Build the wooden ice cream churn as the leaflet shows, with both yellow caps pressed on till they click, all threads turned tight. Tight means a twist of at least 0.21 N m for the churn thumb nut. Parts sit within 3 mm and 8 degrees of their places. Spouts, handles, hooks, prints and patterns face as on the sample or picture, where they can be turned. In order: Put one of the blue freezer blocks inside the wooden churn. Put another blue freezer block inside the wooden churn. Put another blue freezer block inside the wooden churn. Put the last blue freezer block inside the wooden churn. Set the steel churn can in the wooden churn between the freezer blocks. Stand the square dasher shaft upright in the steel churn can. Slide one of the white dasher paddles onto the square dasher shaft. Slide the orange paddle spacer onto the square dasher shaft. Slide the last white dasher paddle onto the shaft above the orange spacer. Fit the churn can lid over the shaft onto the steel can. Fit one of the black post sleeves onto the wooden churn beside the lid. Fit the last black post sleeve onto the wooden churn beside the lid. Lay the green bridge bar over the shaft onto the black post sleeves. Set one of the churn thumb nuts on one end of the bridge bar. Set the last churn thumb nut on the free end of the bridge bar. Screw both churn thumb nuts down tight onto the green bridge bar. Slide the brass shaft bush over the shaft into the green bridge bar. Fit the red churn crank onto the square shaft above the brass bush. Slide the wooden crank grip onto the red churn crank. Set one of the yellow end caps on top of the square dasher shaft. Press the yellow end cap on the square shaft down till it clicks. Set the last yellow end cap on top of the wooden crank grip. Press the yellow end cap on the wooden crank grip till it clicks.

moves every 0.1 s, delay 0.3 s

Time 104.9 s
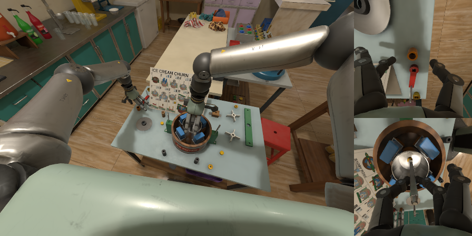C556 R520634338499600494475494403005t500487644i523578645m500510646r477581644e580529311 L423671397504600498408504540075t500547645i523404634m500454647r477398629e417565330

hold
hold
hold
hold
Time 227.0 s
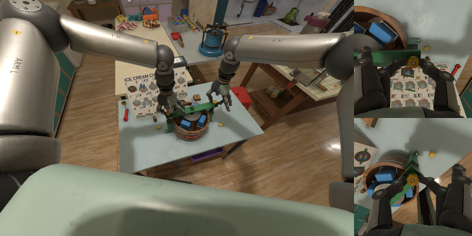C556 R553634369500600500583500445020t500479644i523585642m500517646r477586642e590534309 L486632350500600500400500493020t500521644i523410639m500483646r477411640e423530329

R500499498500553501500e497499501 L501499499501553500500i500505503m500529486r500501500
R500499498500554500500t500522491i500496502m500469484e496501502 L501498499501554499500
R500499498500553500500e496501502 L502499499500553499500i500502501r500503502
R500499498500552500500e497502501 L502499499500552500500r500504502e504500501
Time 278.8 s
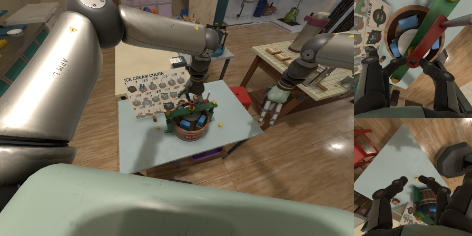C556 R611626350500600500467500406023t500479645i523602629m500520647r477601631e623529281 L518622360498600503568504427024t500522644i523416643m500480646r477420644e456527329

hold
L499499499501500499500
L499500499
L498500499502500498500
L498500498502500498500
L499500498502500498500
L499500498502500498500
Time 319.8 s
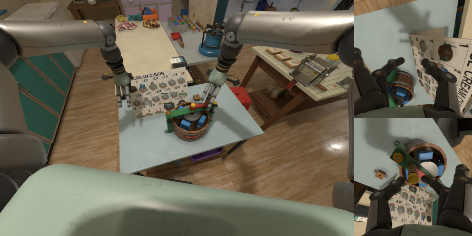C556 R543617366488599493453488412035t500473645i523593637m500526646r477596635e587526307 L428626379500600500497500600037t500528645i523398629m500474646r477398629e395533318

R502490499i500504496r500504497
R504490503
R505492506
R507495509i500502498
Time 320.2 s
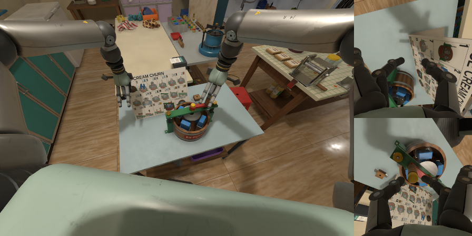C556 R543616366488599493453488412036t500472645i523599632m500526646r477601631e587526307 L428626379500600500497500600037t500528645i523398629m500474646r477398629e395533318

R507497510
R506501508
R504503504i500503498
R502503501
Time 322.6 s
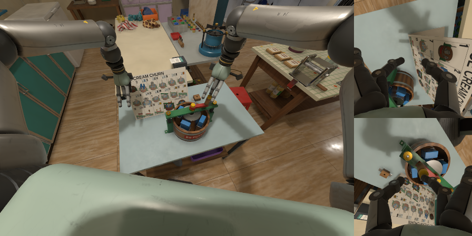C556 R546614372488599492453487413036t500472645i523602629m500526649r477602629e583526309 L428626379500600500497500600037t500528645i523398629m500474646r477398629e395533318

R501494498m500497497
Rm500496497
hold
Rm500498499
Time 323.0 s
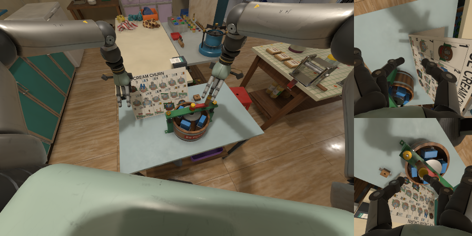C556 R546612372488599493453488412040t500472645i523602629m500530649r477602629e583525308 L428626379500600500497500600037t500528645i523398629m500474646r477398629e395533318

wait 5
R498501494
R496502489
R495503487
R495504487
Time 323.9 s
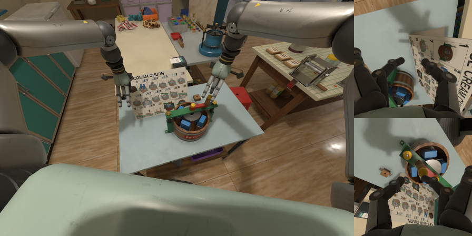C556 R546612372488599493453488412036t500472645i523602629m500526647r477602629e583525308 L428626379500600500497500600037t500528645i523398629m500474646r477398629e395533318

R495506488
R496508491
R498510494
R500509497
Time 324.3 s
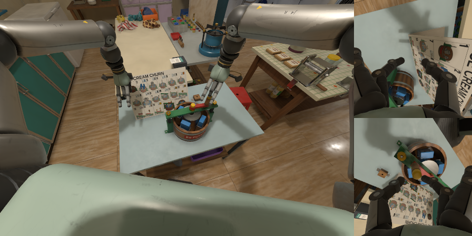C556 R544613367488599493453488412036t500472645i523602629m500526647r477602629e587525307 L428626379500600500497500600037t500528645i523398629m500474646r477398629e395533318

R501505499
hold
hold
hold
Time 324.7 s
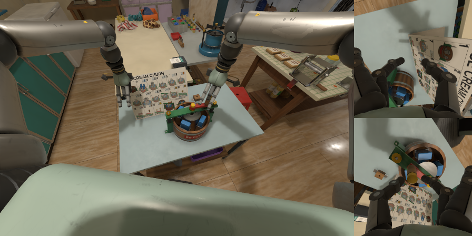C556 R542617365488599493453488412036t500472645i523602629m500526647r477602629e588527307 L428626379500600500497500600037t500528645i523398629m500474646r477398629e395533318

Rt500503500m500496500
Rt500506500m500493500
Rt500509500m500490500
Rt500510500m500495500
Rt500504500m500495500
Rt500499500m500498499
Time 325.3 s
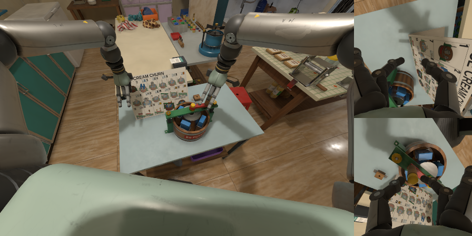C556 R542618365488599493453488412031t500474645i523602629m500523647r477602629e588527307 L428626379500600500497500600037t500528645i523398629m500474646r477398629e395533318

Rt500507497i500497502m500485494r500497502
Rt500516493i500494505m500473487r500494505
Rt500522490i500494505m500467482r500494505
R501499498i500494505m500469483r500494505
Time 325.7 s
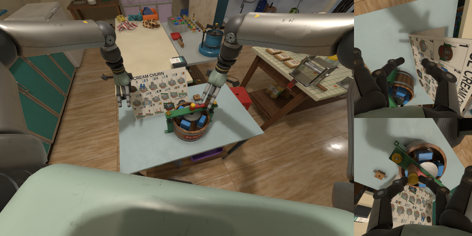C556 R542618365488599493453488412021t500480645i523602629m500518647r477602629e588527307 L428626379500600500497500600037t500528645i523398629m500474646r477398629e395533318

R500498498500499499500t500521490i500494505m500469483r500494505
R499497499501499497500i500493505r500493505e489495502
R497496499501499496500t500521491i500493504r500493504
R496496498501499496500i500493504m500468483r500493504
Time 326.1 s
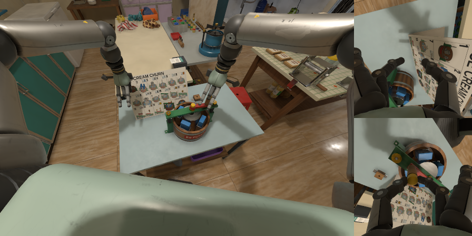C556 R542618365488599493453488412016t500481644i523596634m500515646r477596634e588527307 L428626379500600500497500600037t500528645i523398629m500474646r477398629e395533318

R497498499501499497500i500493504r500493504
R501500499500500500500i500493504r500493504
R503500499499500502500
R503501499499500502500i500495502r500495502
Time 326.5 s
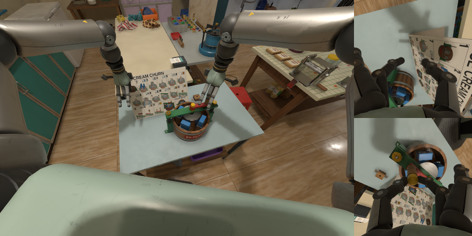C556 R541617365494600494454491411016t500482644i523588640m500515646r477588640e584525308 L428626379500600500497500600037t500528645i523398629m500474646r477398629e395533318

R502501499500500502500
Ri500497501r500497501
hold
hold
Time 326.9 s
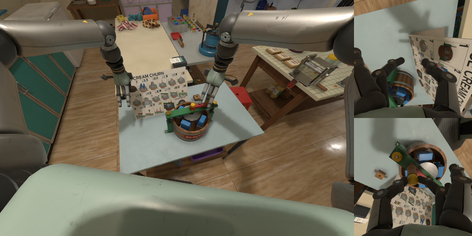C556 R541617365493599493455490411016t500482644i523581644m500515646r477581644e584525308 L428626379500600500497500600037t500528645i523398629m500474646r477398629e395533318

Rt500511496m500483493
Rt500499500i500501500m500499500r500501500
Rm500501500
hold
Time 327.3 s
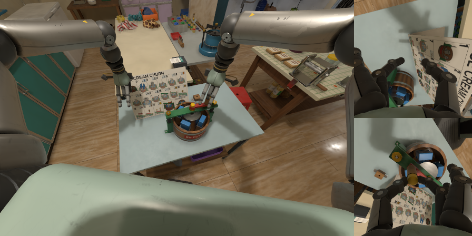C556 R541617365491599493455490411016t500481644i523578645m500515646r477578645e585525308 L428626379500600500497500600037t500528645i523398629m500474646r477398629e395533318

Rt500500499
Rt500499500i500499500m500500499r500499500
R501498498t500496500i500501499m500505500r500501499
R501496498t500490500i500512493m500511500r500512493
R501491498t500486500i500517491m500514500r500517491
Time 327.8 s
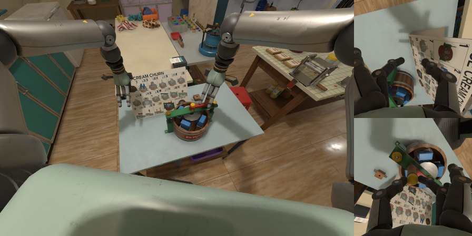C556 R541617365491599493455490411021t500479644i523579645m500518646r477579645e585525308 L428626379500600500497500600037t500528645i523398629m500474646r477398629e395533318

R502486499t500486501i500516490m500513501r500516490
R510482500t500488501i500512491m500511501r500512491
R521480501t500493500i500508493r500508493
R535484503i500506495m500504500r500506495
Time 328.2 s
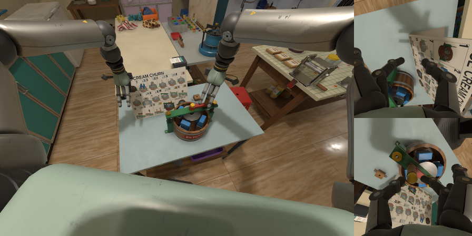C556 R541616365491599493455490411038t500471644i523589640m500527646r477589640e585524308 L428626379500600500497500600037t500528645i523398629m500474646r477398629e395533318

R545489504t500499500
R549494504
R549495505
R548495505
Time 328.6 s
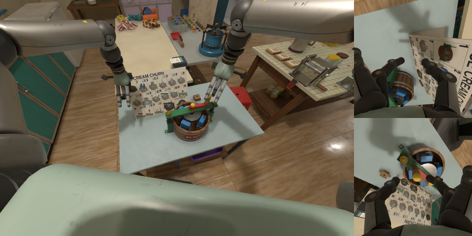C556 R550608367491599493455490411058t500461645i523601630m500537647r477601630e588521305 L429626379500600500497500600037t500528645i523398629m500474646r477398629e395533318

R545495504
R539496503
R531496502
R523497501501500499500
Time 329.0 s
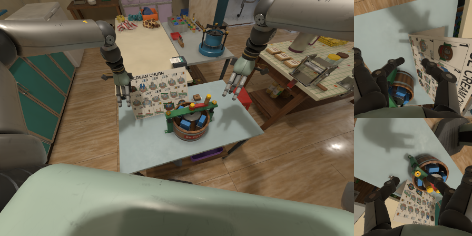C556 R571606369491599493455489411059t500460645i523603629m500538647r477603629e594520302 L428626379500600500497500600037t500528645i523398629m500474646r477398629e394533318

R514498500
R507499499
hold
hold
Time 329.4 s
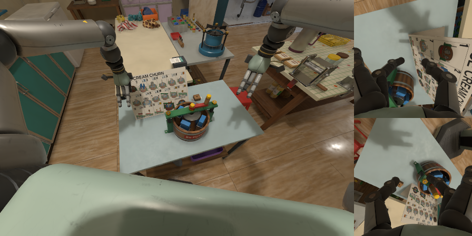C556 R585605371491599493455490411059t500461645i523603629m500538647r477602629e596520301 L428626379500600500497500600037t500528645i523398629m500474646r477398629e394533318

hold
hold
hold
R500500498
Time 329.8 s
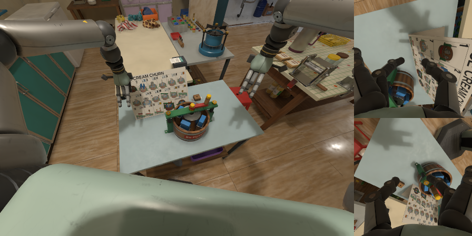C556 R587605371492599493455490411059t500461645i523603629m500538647r477602629e596520301 L428626379500600500497500600037t500528645i523398629m500474646r477398629e394533318

hold
hold
hold
hold
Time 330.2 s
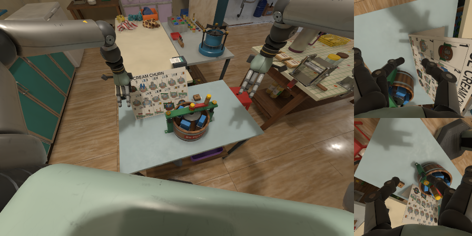C556 R586605371492599493455490411059t500461645i523603629m500538647r477602629e596520301 L428626379500600500497500600037t500528645i523398629m500474646r477398629e394533318

hold
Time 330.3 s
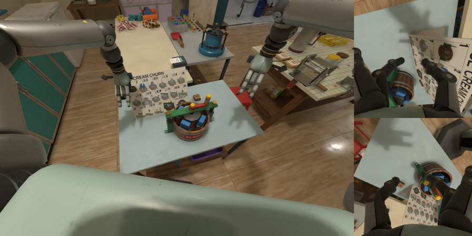C556 R586605371492599493455490411059t500461645i523603629m500538647r477602629e596520301 L428626379500600500497500600037t500528645i523398629m500474646r477398629e394533318

hold
hold
hold
hold
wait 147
done
